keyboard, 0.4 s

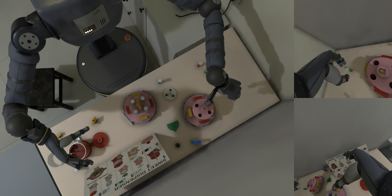R -205 790 -65, 82 54 17, 8 18 -98, 96, tips 15 -12 123, 21 106 124, 4 106 125, -13 107 122, -28 104 102. L 360 1028 154, 5 99 9, -92 1 39, 34, tips 15 -22 124, 23 -71 126, 6 -71 126, -10 -40 66, -21 -39 59. Camera 1201, 0 99 13, 100 0 0

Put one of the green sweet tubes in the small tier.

L> d22 f21 w9 i10 e11 l5 x1
